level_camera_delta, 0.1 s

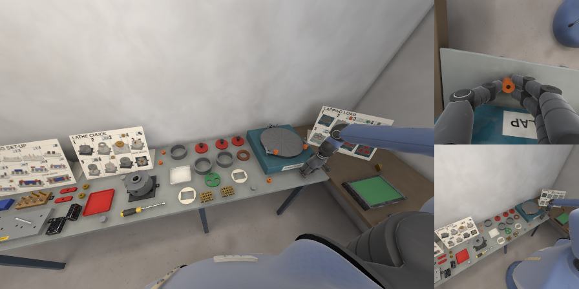R 593 828 526, 0 100 1, -95 0 -31, 14, tips 0 -19 176, 15 18 179, -15 17 178. Base. Head -12 46. Camera 849, 0 72 69, 100 1 0

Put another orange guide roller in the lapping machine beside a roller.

R500500500500500500486t500510496i500490497m500493497 B500500500 E501500
